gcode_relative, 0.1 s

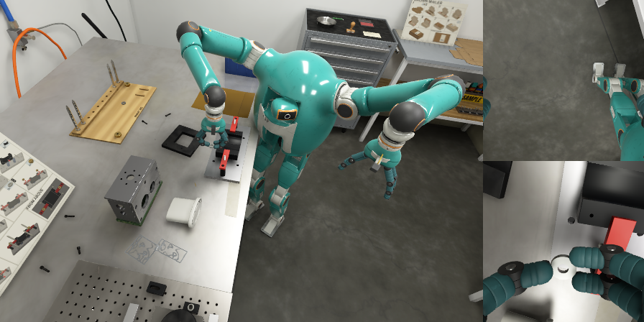R 442 -102 1021, 5 -2 -100, -68 74 -5, 13, tips 0 -17 129, 12 13 130, -12 14 131. L 352 435 1193, 0 1 -100, 0 -100 -1, 126, tips 0 75 145, 12 -74 147, -12 -74 147. Base. Camera 998 423 1804, -55 -37 -75, -63 77 8

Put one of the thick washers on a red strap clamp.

T1 G91 G1 X-3.3 Y18.3 Z-0.3 A-0.3 B0.0 C-3.7 S0.0
